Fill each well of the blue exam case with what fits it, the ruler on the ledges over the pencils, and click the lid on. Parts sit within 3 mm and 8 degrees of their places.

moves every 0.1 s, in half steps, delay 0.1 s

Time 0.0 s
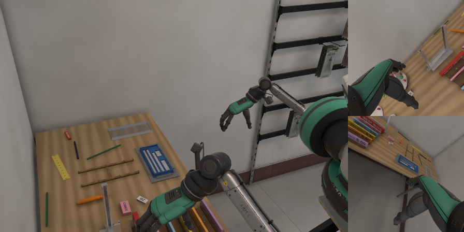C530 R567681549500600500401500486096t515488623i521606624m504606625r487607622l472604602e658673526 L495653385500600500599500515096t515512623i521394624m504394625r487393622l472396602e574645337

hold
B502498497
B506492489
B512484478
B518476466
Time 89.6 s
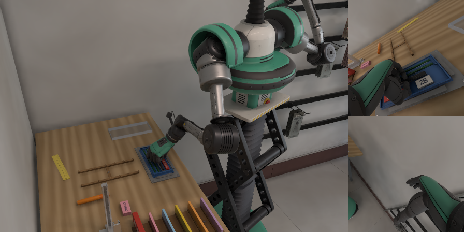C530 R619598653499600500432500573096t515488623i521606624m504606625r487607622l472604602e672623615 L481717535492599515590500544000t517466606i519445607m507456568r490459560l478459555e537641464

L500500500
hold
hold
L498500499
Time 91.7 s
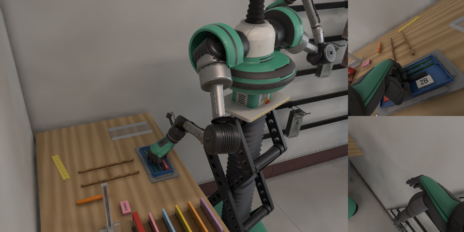C530 R619598653499600500432500573096t515488623i521606624m504606625r487607622l472604602e672623615 L481718535492599515590501544004t517468607i519443608m507456568r490459560l478459555e537641464

Lt500500499i499496500
Lt500499500
hold
Li500497501
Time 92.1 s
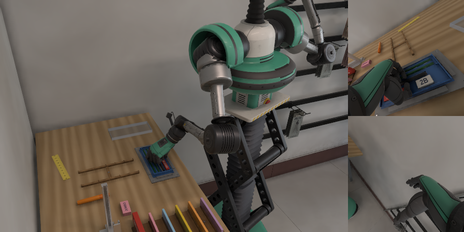C530 R619598653499600500432500573096t515488623i521606624m504606625r487607622l472604602e672623615 L481718535492599515590501544005t517468607i518441607m507456568r490459560l478459555e537641464

Li500497502
hold
hold
hold
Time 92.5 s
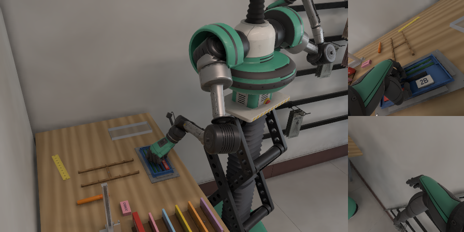C530 R619598653499600500432499573096t515488623i521606624m504606625r487607622l472604602e672623615 L481718535492599515590501544006t517468607i519440607m507456568r490459560l478459555e537641464

Li499498502
hold
hold
hold
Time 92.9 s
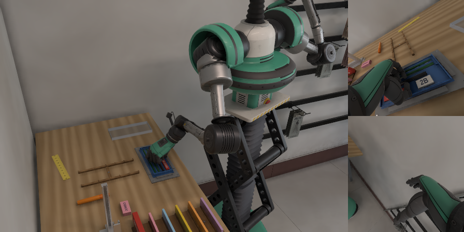C530 R619598653499600500432500573096t515488623i521606624m504606625r487607622l472604602e672623615 L481717535492599515590501544006t517468607i518440608m507456568r490459560l478459555e537641464

L488482500t500502500i499493502m500500501r500500501l500500501
L473462498501498498500t500508499i498486501m500500503r500500502l500500502
L438452496t499512500i498484499m500500504r500501504
L405456493502496501500t499510501i499490498m500500504l500500502e452502500
